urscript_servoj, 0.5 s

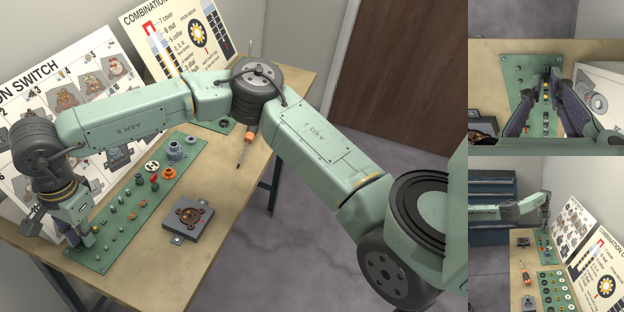R joints 33 102 -92 89 -78 88 -35, 772 118 851, 0 0 -100, 100 1 0, 15. Torso joints 611. Base. Camera 359 332 1457, 28 -65 -71, -90 -43 4
servoj([0.5714, 1.7726, -1.6040, 1.5544, -1.3678, 1.5433, -0.6038])
rq_move(223)
set_torso([0.611])
set_base([0.000, 0.000, 0.0000])

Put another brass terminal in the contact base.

rq_move(255)
set_base([0.000, 0.000, 0.0005])
